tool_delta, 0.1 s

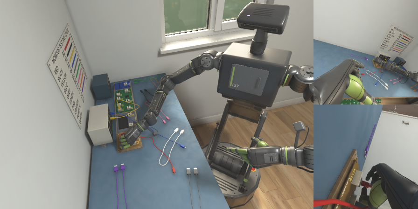R -284 859 696, -89 44 10, -14 -6 -99, 11, tips 17 28 107, 17 65 109, 6 43 68, -10 41 59, -22 39 54. L 271 610 454, -32 50 80, 93 0 37, 72, tips 15 12 123, 15 -106 124, 6 -43 75, -10 -40 66, -22 -39 60. Base. Camera 898, -6 65 76, 100 9 0

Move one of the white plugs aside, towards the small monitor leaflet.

R499500489500500500498t500501500i500499499m500500504r500499504l500501503 L500500500500500500501t500500500i500500500m500500500r500500500l500500500
